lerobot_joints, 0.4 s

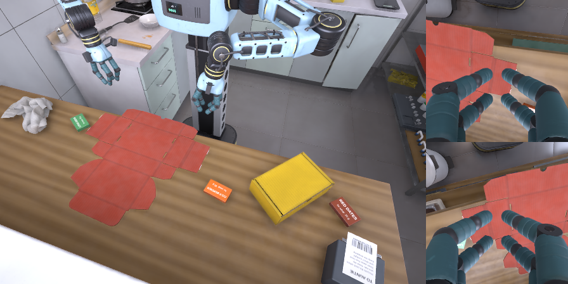R joints 71 76 -80 133 83 -76 -25, 371 -218 183, 8 18 -98, 14 97 19, 10, tips 19 -13 131, 19 13 131, -19 13 131, -19 -13 131. L joints 73 69 -82 133 81 -77 -18, 374 185 184, 9 -18 -98, -14 97 -19, 10, tips 19 13 131, 19 -13 131, -19 -13 131, -19 13 131. Torso joints 735. Base. Camera 911 418 730, -58 -22 -79, -37 93 1
{"right_j1.pos": 71.3, "right_j2.pos": 76.1, "right_j3.pos": -79.7, "right_j4.pos": 132.7, "right_j5.pos": 83.2, "right_j6.pos": -75.8, "right_j7.pos": -25.2, "right_grip.pos": 9, "right_thumb_x.pos": 18.6, "right_thumb_y.pos": -13.1, "right_thumb_z.pos": 130.9, "right_index_x.pos": 18.6, "right_index_y.pos": 13.2, "right_index_z.pos": 131.1, "right_middle_x.pos": -18.6, "right_middle_y.pos": 13.3, "right_middle_z.pos": 131.1, "right_ring_x.pos": -18.6, "right_ring_y.pos": -13.1, "right_ring_z.pos": 131.1, "left_j1.pos": 73.4, "left_j2.pos": 69.1, "left_j3.pos": -81.7, "left_j4.pos": 132.6, "left_j5.pos": 80.9, "left_j6.pos": -77.2, "left_j7.pos": -18.3, "left_grip.pos": 9, "left_thumb_x.pos": 18.6, "left_thumb_y.pos": 13.2, "left_thumb_z.pos": 131.3, "left_index_x.pos": 18.6, "left_index_y.pos": -13.1, "left_index_z.pos": 131.3, "left_middle_x.pos": -18.6, "left_middle_y.pos": -13.0, "left_middle_z.pos": 131.3, "left_ring_x.pos": -18.6, "left_ring_y.pos": 13.1, "left_ring_z.pos": 131.3, "t1.pos": 735.2, "forward.pos": 0.0, "left.pos": 0.0, "turn_left.pos": 0.0}

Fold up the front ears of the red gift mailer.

{"right_j1.pos": 56.2, "right_j2.pos": 76.0, "right_j3.pos": -86.1, "right_j4.pos": 116.8, "right_j5.pos": 90.7, "right_j6.pos": -52.3, "right_j7.pos": -56.5, "right_grip.pos": 9, "right_thumb_x.pos": 18.6, "right_thumb_y.pos": -12.8, "right_thumb_z.pos": 130.9, "right_index_x.pos": 18.6, "right_index_y.pos": 13.5, "right_index_z.pos": 131.2, "right_middle_x.pos": -18.6, "right_middle_y.pos": 13.5, "right_middle_z.pos": 131.2, "right_ring_x.pos": -18.6, "right_ring_y.pos": -13.4, "right_ring_z.pos": 131.2, "left_j1.pos": 57.8, "left_j2.pos": 63.7, "left_j3.pos": -87.4, "left_j4.pos": 119.2, "left_j5.pos": 79.5, "left_j6.pos": -53.7, "left_j7.pos": -38.3, "left_grip.pos": 9, "left_thumb_x.pos": 18.6, "left_thumb_y.pos": 13.1, "left_thumb_z.pos": 131.4, "left_index_x.pos": 18.6, "left_index_y.pos": -13.2, "left_index_z.pos": 131.4, "left_middle_x.pos": -18.6, "left_middle_y.pos": -13.1, "left_middle_z.pos": 131.5, "left_ring_x.pos": -18.6, "left_ring_y.pos": 13.2, "left_ring_z.pos": 131.4, "t1.pos": 735.4, "forward.pos": 0.0, "left.pos": 0.1, "turn_left.pos": 0.0}
